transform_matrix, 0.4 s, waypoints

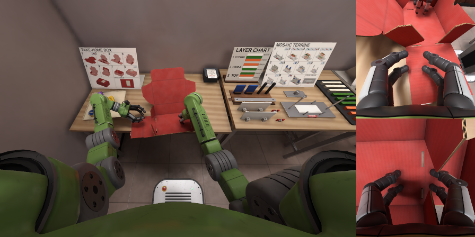R 534 -67 21, 18 2 -98, 15 -99 0, 59, tips 18 -38 146, 18 38 147, -18 39 146, -18 -37 146. L 549 246 51, 0 -81 -59, -100 0 0, 30, tips 18 23 147, 18 -23 146, -18 -23 146, -18 23 147. Base. Head 0 57. Camera 101 2 719, 54 0 -84, 0 -100 0
right matrix: 0.973 0.146 0.176 0.534 0.144 -0.989 0.024 -0.067 0.178 0.002 -0.984 0.021; gripper: 0.059; thumb: 0.018 -0.038 0.146; index: 0.018 0.038 0.147; middle: -0.018 0.039 0.146; ring: -0.018 -0.037 0.146
left matrix: 0.001 -1.000 0.001 0.549 -0.589 -0.002 -0.808 0.246 0.808 0.000 -0.589 0.051; gripper: 0.030; thumb: 0.018 0.023 0.147; index: 0.018 -0.023 0.146; middle: -0.018 -0.023 0.146; ring: -0.018 0.023 0.147
base: 0.000 0.000 0.000
head: 0.001 1.002

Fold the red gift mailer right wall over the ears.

right matrix: 0.974 0.146 0.173 0.531 0.144 -0.989 0.027 -0.068 0.175 -0.001 -0.985 0.010; gripper: 0.060; thumb: 0.018 -0.037 0.146; middle: -0.018 0.041 0.148; ring: -0.018 -0.044 0.148
left matrix: 0.002 -1.000 0.001 0.549 -0.589 -0.002 -0.808 0.244 0.808 0.001 -0.589 0.051; gripper: 0.035; thumb: 0.018 0.028 0.148; index: 0.018 -0.027 0.147; middle: -0.018 -0.027 0.147; ring: -0.018 0.028 0.148
